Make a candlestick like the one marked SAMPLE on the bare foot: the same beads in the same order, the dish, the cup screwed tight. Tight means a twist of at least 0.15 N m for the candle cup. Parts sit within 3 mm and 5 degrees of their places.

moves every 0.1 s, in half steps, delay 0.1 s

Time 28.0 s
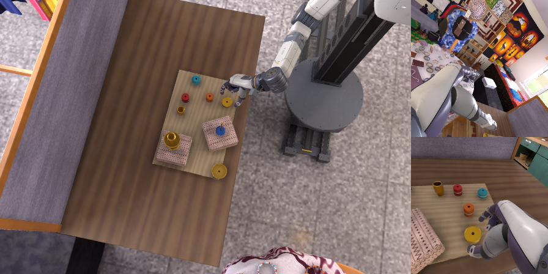C575 R526841385466588466429500570036t515511625i515583626m506543574r490540566l478539559e600814456 L653714313402520494494502600096t515512623i521394624m504394625r487393622l472396602e733779358

R495508496t500502500i500497500m500501500r499500500l501500500
R496508494t501511499i501489499m500500498r500500498l500500499
R495510496t500496500i500504500m500500501r500500501l500500501
R498512495
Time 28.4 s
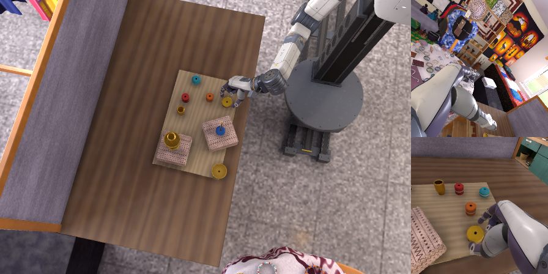C575 R525843384466588466428500570025t515519624i516574625m506544573r490540565l479539558e600814455 L653714313402520494494502600096t515512623i521394624m504394625r487393622l472396602e733779358

R497510497
R499510497
R498510499
R500510500
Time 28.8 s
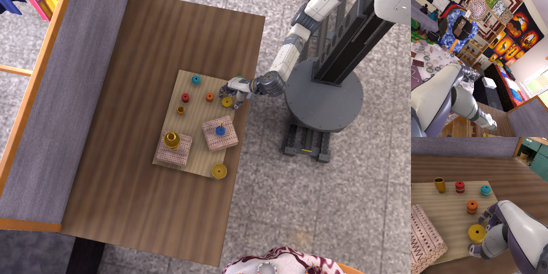C575 R525845384466588466429500570034t515513624i515581625m506544574r490540566l479539559e600814454 L653714313402520494494502600096t515512623i521394624m504394625r487393622l472396602e733779358

R500506500
R500504500
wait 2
R500500500t500506500i500495500
hold
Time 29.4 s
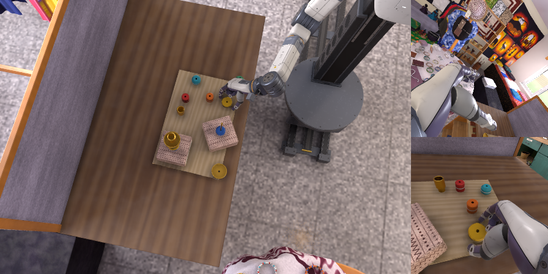C575 R525846384467588466428500570034t515513624i515581625m506544574r490540566l479539559e600814454 L653713313402520494494502600096t515512623i521394624m504394625r487393622l472396602e733779358

Ri500495500
Rt500504500i500495500
Ri500495500
Rt499503500
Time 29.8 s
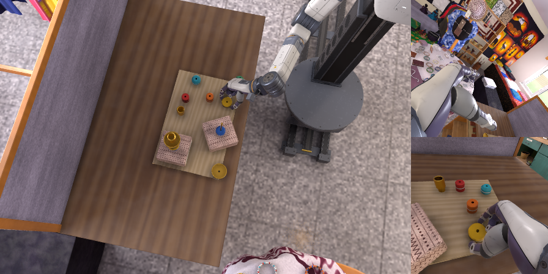C575 R525846384467588466429500570025t516519624i515574625m506544574r490540566l479539559e600814454 L653714313402520494494502600096t515512623i521394624m504394625r487393622l472396602e733779358

Rt499503500i499495500
Rt499504500i499500500
Rt499502500i500497500
R500500500t501510498i502489498m500500498r500500498l500500499
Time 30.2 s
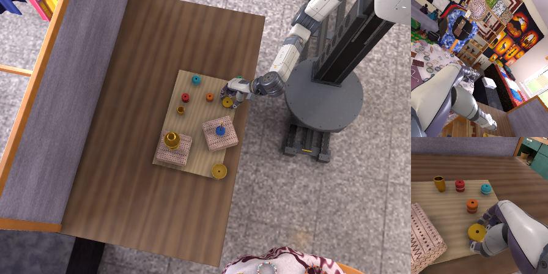C575 R525846384466588466428500570022t515520624i515573626m506544574r490540566l479539559e600814454 L653714313402520494494502600096t515512623i521394624m504394625r487393622l472396602e733779358

Rt501518496i503481495m500500497r500500497l500500497
Rt501518496m500500497l501500497
Rt500511498i501489497m500500497r500500497
Rt500508498i500493498m500500497r500500497l501501498
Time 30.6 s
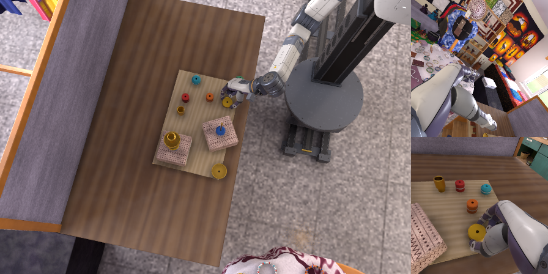C575 R525846384467588466429500570020t515521624i516570625m506544570r490540563l479539557e600814454 L653714313402520494494502600096t515512623i521394624m504394625r487393622l472396602e733779358

Rm500500497l501500498
R499490497500498500500m500500497r500500497l500500498
R498472495500492500500i501492499m500500497l500500498e485496505
R496446488500486500500e476494507
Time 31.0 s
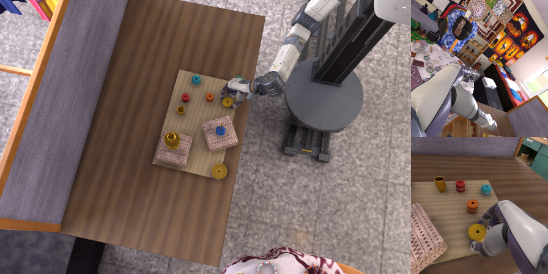C575 R525845383467588466428500569021t515521624i515571625m506544567r490540560l479540554e600814454 L653714313402520494494502600096t515512623i521394624m504394625r487393622l472396602e733779358

R494424481500482500500m500500497r500501497l500501498e468492501
R492410474500478500500e463488491
R491404465501476498500e457486485
R489404458500474500500i501491498m500501499r499501499l500501499e452484474
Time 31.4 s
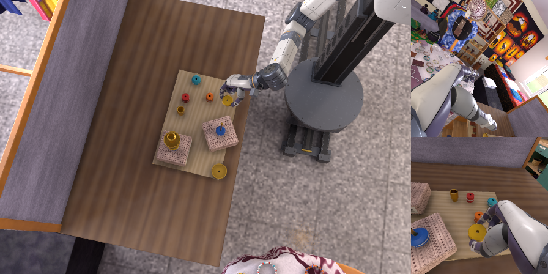C575 R523827378473588461418500557021t515521624i515571625m506544564r490541557l479541552e592811454 L653713313402520494494502600096t515512623i521394624m504394625r487393622l472396602e733779359

R487406453500474500500e449482465
R485414446500474500500e450478457
R482422436500476500500t501508499r500502499e448472448
R481436428500476500500e452470443
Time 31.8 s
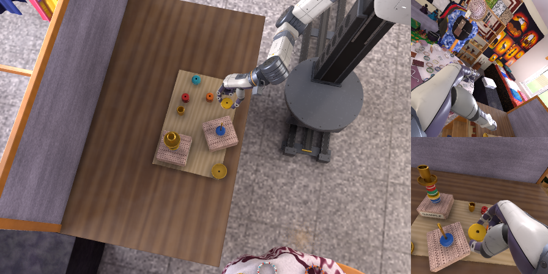C575 R521811368479588457410500543021t515521624i515571625m506545563r490542557l478542551e584808448 L653713313402520494494502600096t515512623i521394624m504394625r487393622l472396602e733779358

R481456421500476500500e461472442
R484480426498478499500e474476453
R487500442498484499500t501511498i502490498
R492510468500490500500t500513497i502488497
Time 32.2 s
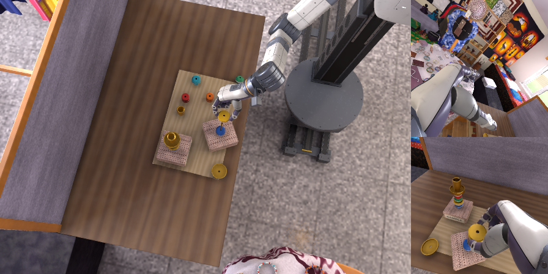C575 R517803352487588454404500528021t516521624i515570625m506545563r490543556l478542551e575802435 L653714313402520494494502600096t515512623i521394624m504394625r487393622l472396602e733779359

R496508488t500515497i502486497
R499502497t500514497i501487497
Rt501508499i501492499
hold
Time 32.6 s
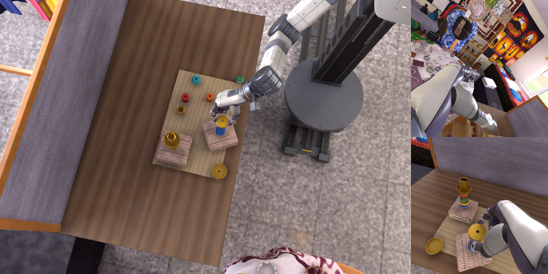C575 R517804350488588454403500526021t515521624i515570625m506545563r490543556l478542551e575801434 L653713313402520494494502600096t515512623i521394624m504394625r487393622l472396602e733779359

hold
R503504499
R503508499
R503510499
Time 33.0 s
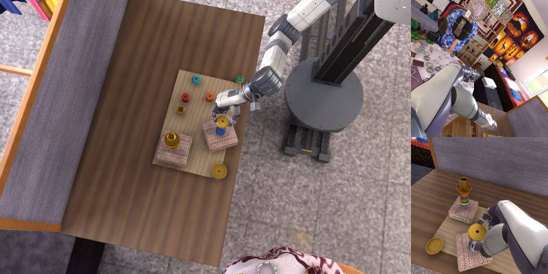C575 R517805350488588454403500526021t516521624i515571625m506545563r490543556l478542551e575802434 L653714313402520494494502600096t515512623i521394624m504394625r487393622l472396602e733779359

R500510500
R500510500
R502512501t500509499i501490498
R503510499t500511498i501488497
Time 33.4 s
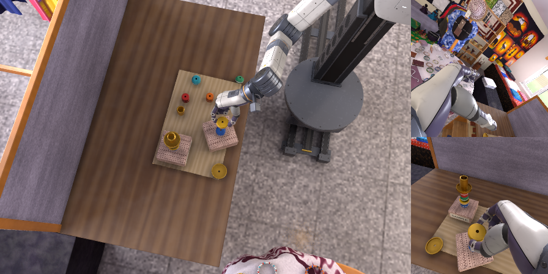C575 R517807350488588454403500526021t516521624i515571626m506545563r490543556l478542551e576802435 L653713313402520494494502600096t515512623i521394624m504394625r487393622l472396602e733779359

Rt500509499i501490498
Rt500511498i501487497
Rt501513497i502485496
Rt501515497i502483496
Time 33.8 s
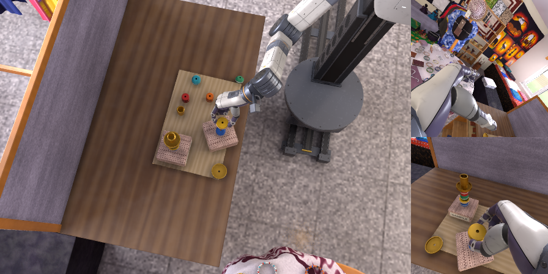C575 R517807350488588454403500526020t516522624i515571625m506545563r490543556l478542551e576802435 L653714313402520494494502600096t515512623i521394624m504394625r487393622l472396602e733779359

R500508500t501518495i503480494
R502526501t501519495i503479494
R502546501
R502564501t501516496i502481495
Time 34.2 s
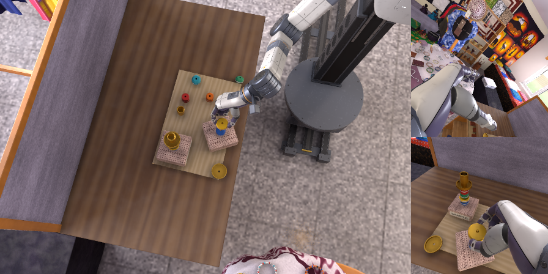C575 R517812350488588454403500526020t516523624i516571625m506545563r490543556l478542551e577804436 L653714313402520494494502600096t515512623i521394624m504394625r487393622l472396602e733779359

R501570498t501518495i502479494e515512518
R503564499e511510517
R502548501
R502532501
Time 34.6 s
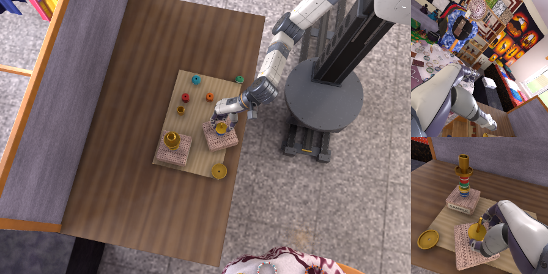C575 R517825350488588454403500526020t516523624i515571625m506545563r490543556l478542551e580806439 L652714313402520494494502600096t515512623i521394624m504394625r487393622l472396602e733779358

R502518501
hold
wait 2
R502500501t500510498i501488498
Rt500501500i500499500
